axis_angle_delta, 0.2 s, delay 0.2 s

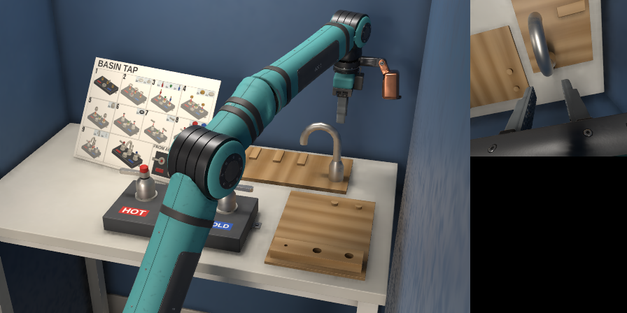R 867 -292 204, 0 0 -100, 100 4 0, 37. Camera -546 -460 837, 84 27 -47, 31 -95 0

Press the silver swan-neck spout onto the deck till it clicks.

position: 0.0 0.3 -2.3; rotation: -1.00 -0.01 0.01 1.9
